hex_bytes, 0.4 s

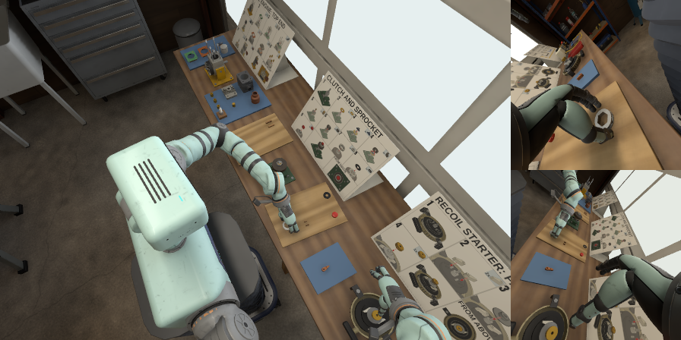R 267 818 72, 0 100 0, 3 0 100, 81, tips 13 -10 103, 18 89 104, 3 90 105. L 56 1044 328, 2 100 -3, -59 3 81, 42, tips 13 -12 105, 20 -66 106, 5 -67 105. Base. Camera 1950, -5 88 48, 100 6 0

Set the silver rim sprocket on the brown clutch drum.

80080080080080080000080080080080080080080080080080980882C8008008007DE7FF7EC8008008138008008157F5800800800
